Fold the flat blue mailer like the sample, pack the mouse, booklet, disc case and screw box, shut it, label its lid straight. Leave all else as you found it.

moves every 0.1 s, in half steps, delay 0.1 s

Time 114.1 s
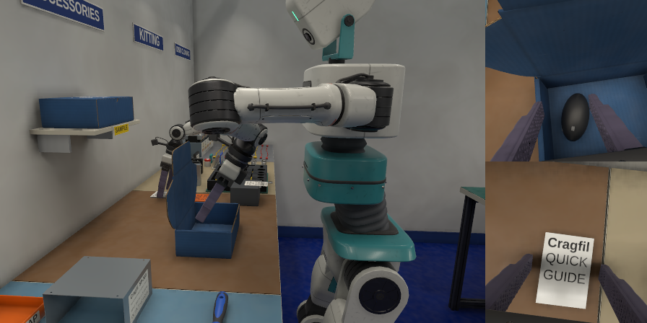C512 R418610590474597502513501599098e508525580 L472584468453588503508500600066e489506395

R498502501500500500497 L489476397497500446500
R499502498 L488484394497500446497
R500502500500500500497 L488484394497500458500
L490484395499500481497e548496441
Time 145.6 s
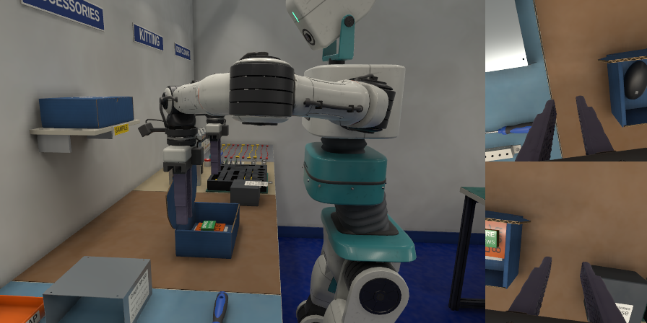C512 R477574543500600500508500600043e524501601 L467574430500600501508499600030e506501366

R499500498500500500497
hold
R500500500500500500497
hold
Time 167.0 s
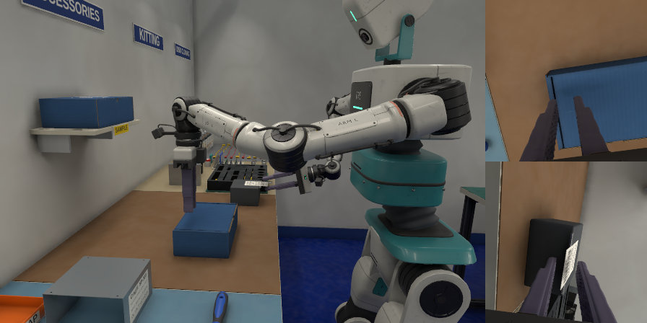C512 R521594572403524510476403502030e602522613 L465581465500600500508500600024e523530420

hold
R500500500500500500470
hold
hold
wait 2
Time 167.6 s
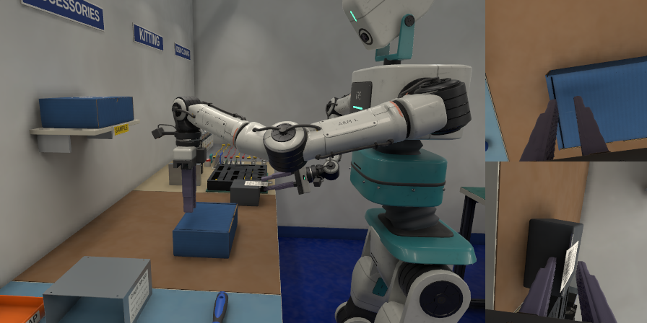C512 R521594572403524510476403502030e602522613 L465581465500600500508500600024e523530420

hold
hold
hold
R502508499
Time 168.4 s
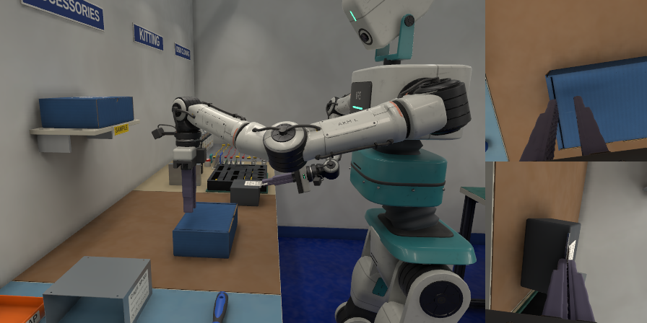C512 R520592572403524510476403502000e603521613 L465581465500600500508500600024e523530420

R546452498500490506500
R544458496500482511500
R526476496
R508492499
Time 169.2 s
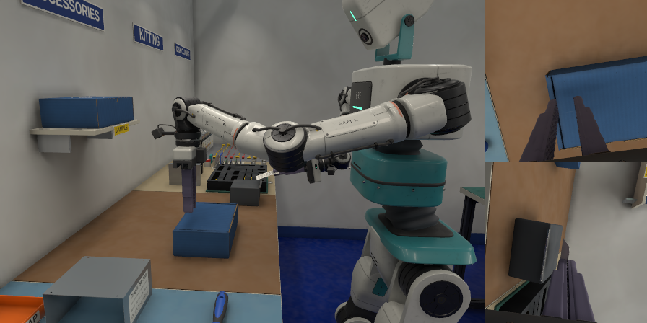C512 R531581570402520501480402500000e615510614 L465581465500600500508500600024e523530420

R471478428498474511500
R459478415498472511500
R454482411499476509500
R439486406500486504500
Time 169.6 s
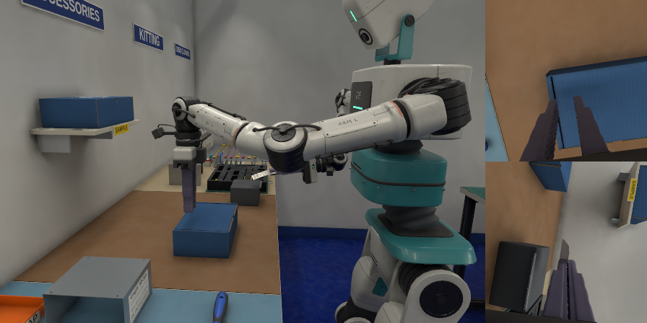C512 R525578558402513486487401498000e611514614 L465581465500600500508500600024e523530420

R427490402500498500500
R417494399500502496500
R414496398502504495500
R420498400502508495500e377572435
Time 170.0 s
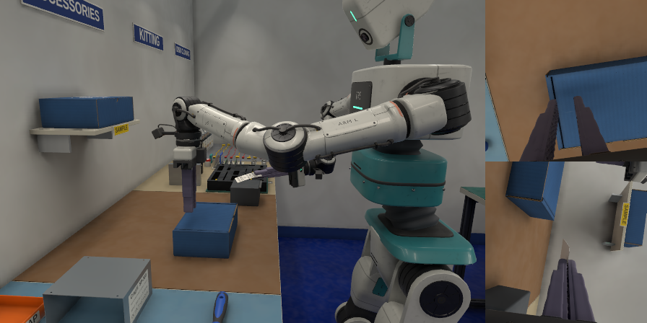C512 R509575537403512481488401498000e593528611 L465581465500600500508500600024e523530420

R427500403502512493500e377564418
R434502405501516491500e387560404
R441502405500518489500e400556388
R450504401500518489500e416552378
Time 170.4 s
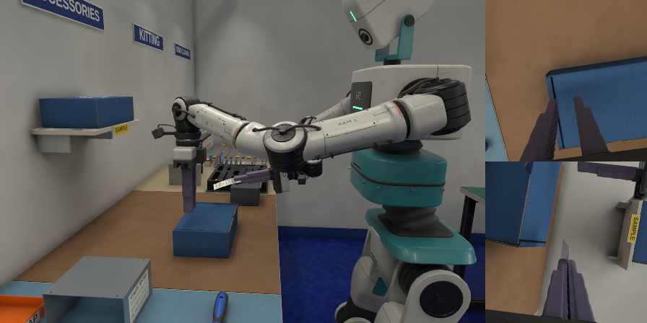C512 R492575515402517490483401498000e566543594 L465581465500600500508500600024e523530420

R464506398501518491500e432548370
R475516394500518494500e449546359
R483522398499516496500e468540365
R493516436499510498500e485522416
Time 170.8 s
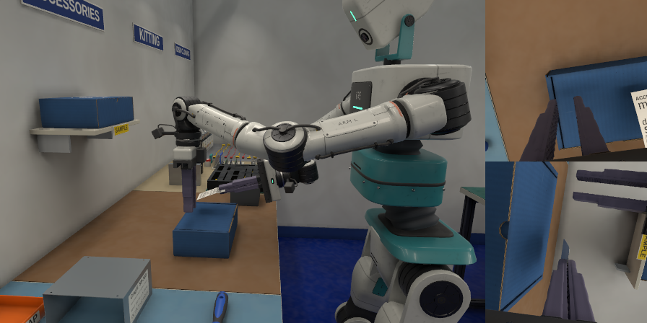C512 R482577493403523504477403501000e550554565 L465581465500600500508500600024e523530420

R500504478
hold
hold
R500524500 L501502532
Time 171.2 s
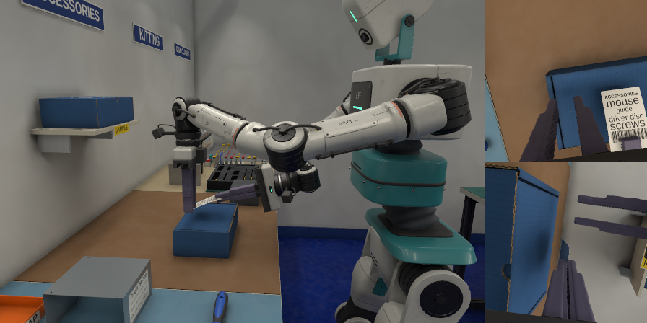C512 R481579485403524509476403502000e548557554 L465581465500600500508500600024e523530420

R500546500 L504504562
R501546502 L507508576
R502536499 L505514571
R501522497 L504532561
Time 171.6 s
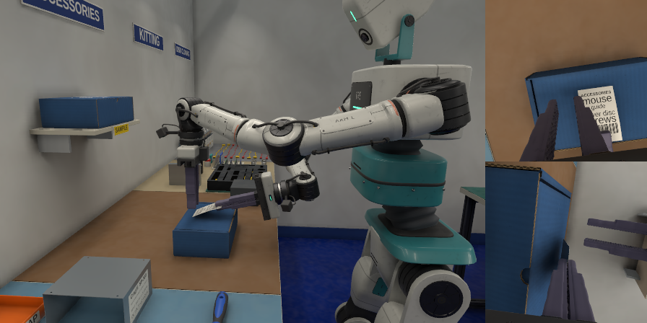C512 R481586485403524509476403502000e550559553 L466582476500600500509500600024e523528429

R500512500 L503546548
L502544527
L501532508
R500500500 L500524500
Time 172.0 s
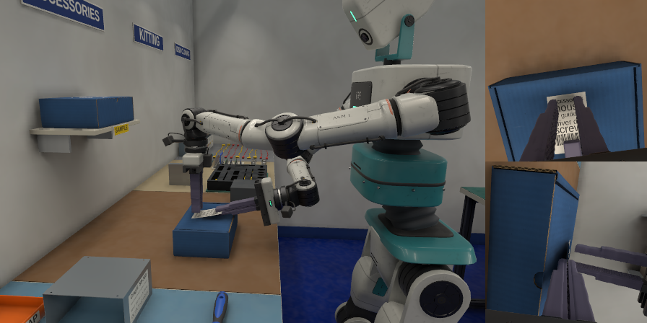C512 R481590485403524509476403502000e551560553 L467591486500600500508500600024e526528440

R500500500500500500512 L498518501
hold
L500510500
hold
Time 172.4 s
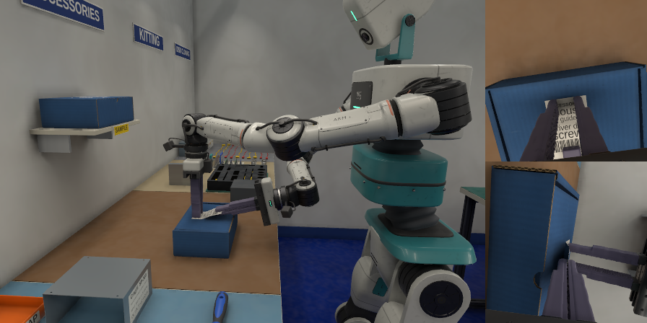C512 R481590485403524508476403502000e551560553 L467593486500600500509500600024e526528440

hold
hold
R502500499500500496500
R511500500499500481500
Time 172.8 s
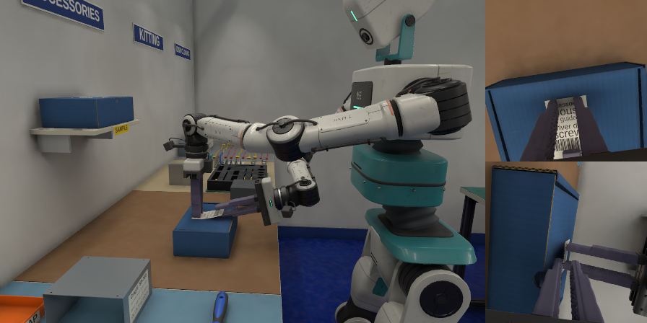C512 R482590485403524509476403502012e551560553 L467593486499600500508500600024e526529440

R520498501496500467500
R527494503497500458500e486482509
R528492513498500460540 L500506500
R512486549498500484540 L504496500
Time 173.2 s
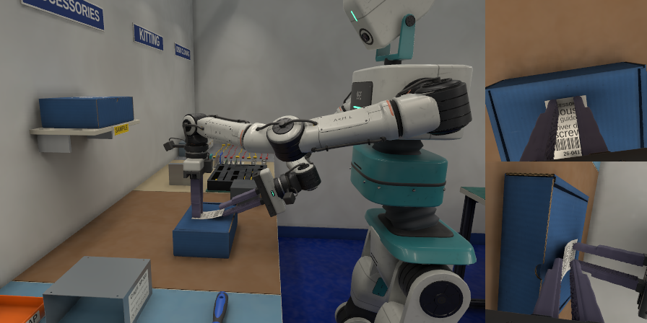C512 R486589485411544508456410504012e550558555 L467593486499600500508500600024e526529440

R492480586501500508540 L513486500
R477478603501500521540 L532486499
R470480601502500523540 L545496496e499534453
R460482598502500523525 L532512494
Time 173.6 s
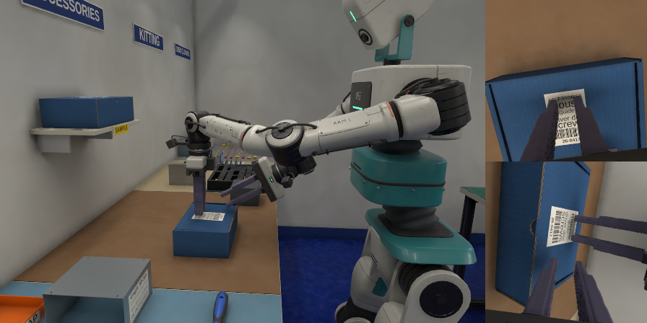C512 R486585501411545507455411504035e554554571 L470591486499600500508500600024e526532436

R453482597501502521500e535464575 L512522498
R451484596501502521500e533464565 L503518501
R454484588501500521500e536470555
R471492554500500513500 L504496500
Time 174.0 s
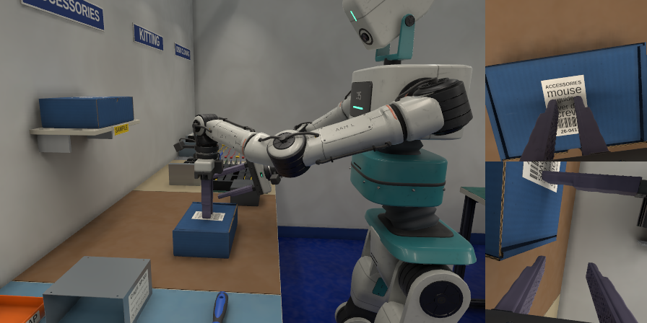C512 R476581522405530508470405503060e562547587 L475593486499600500508500600024e526536432

L513484500
R500500500 L533484496
L547496495
L533512496
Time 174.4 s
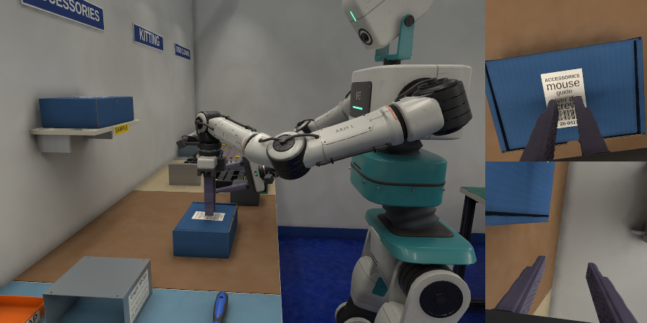C512 R473580530403524508476403502060e565545592 L480591485499600500508500600024e527539427

L511520500
L501518502
hold
L500508500
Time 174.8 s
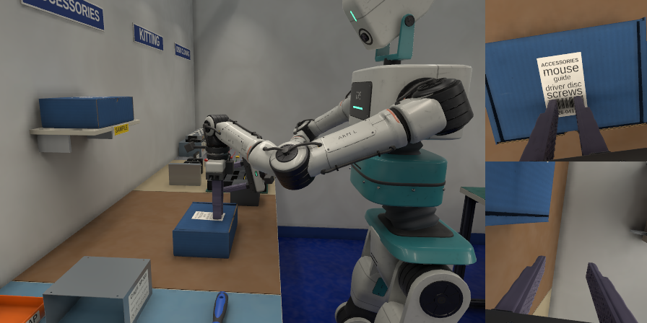C512 R473579530403524509476403502060e565545591 L482594485499600500508500600024e528541427

hold
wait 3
R496502500
hold
R498500501
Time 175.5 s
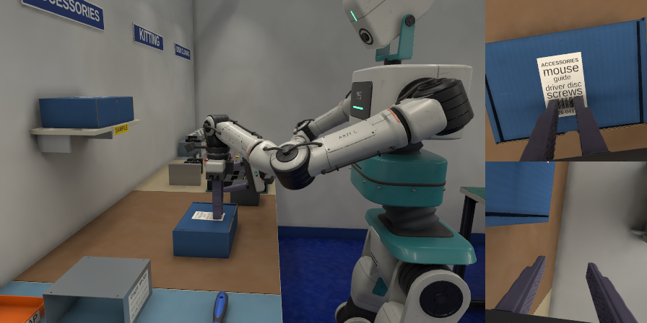C512 R473580529403524509476403502060e565545591 L482594485499600500508500600024e528541427

hold
hold
L500480500
L498452494499500498536
L494444462e486472463
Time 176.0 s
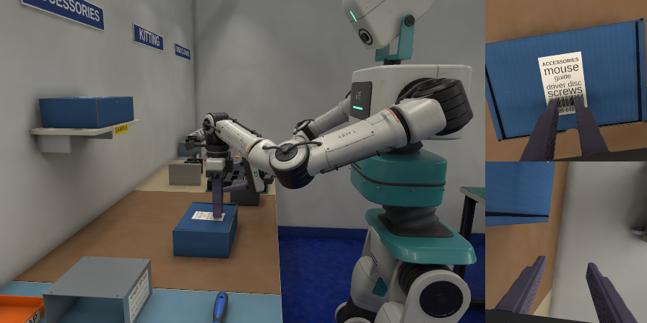C512 R472580530403524509476403502060e565545591 L482590485500600500508500600024e527541427

L490456423e482464419
L487464402e486458401
L487464402e492452405
L488462406e499442406
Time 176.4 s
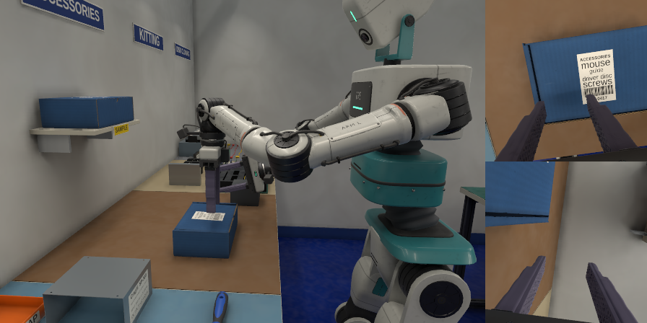C512 R473580529403524508476403502060e565545591 L480580466500600500508500600060e524530407

L490462405e508452414
L489464404e515470426
L490468412e515472439
L493480447e511478462
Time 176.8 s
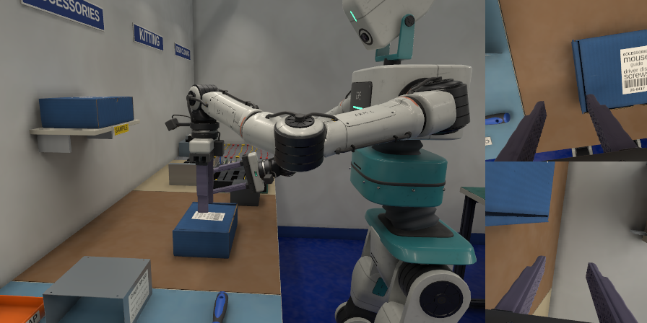C512 R473580530403524508476403502060e565545591 L477573447500600500508500600060e525523394

hold
L498500501
hold
hold
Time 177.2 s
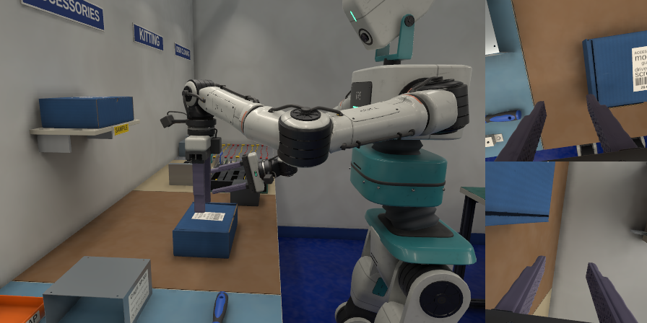C512 R473580530403524509476403502060e565545591 L476571443500600500508500600060e526520389

hold
L500500500
hold
hold
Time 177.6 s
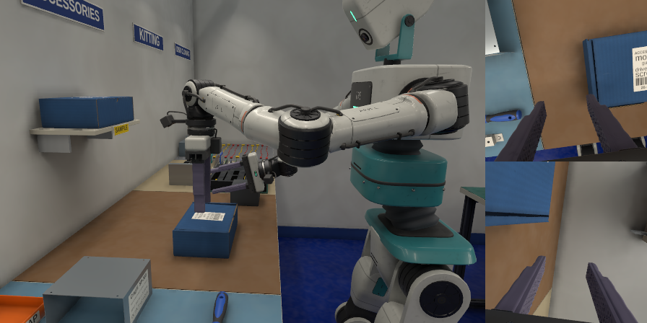C512 R473580530403524509476403502060e565545591 L476571443500600500508500600060e526520389

hold
hold
hold
hold
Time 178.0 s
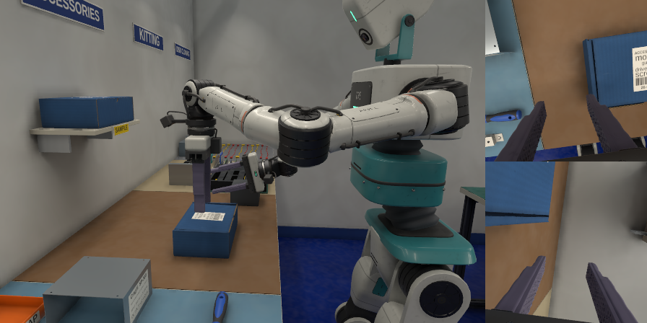C512 R473580530403524509476403502060e565545591 L476571443500600500508500600060e526520389

done
